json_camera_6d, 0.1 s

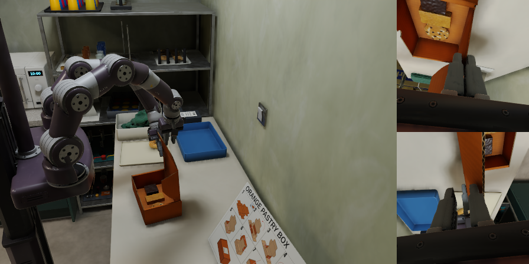R -125 37 1361, -12 72 68, -92 19 -36, 22. L -169 105 1505, 22 97 -9, 92 -18 36, 7. Base. Camera 1803, 2 -88 -48
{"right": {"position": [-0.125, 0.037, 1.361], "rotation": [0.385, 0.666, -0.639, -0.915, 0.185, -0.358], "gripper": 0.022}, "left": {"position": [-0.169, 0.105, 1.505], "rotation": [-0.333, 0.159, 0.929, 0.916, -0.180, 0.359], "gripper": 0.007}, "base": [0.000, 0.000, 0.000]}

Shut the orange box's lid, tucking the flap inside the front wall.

{"right": {"position": [-0.142, 0.055, 1.363], "rotation": [0.394, 0.592, -0.703, -0.915, 0.178, -0.362], "gripper": 0.043}, "left": {"position": [-0.168, 0.104, 1.505], "rotation": [-0.349, 0.160, 0.924, 0.910, -0.180, 0.374], "gripper": 0.000}, "base": [0.000, 0.000, 0.000]}
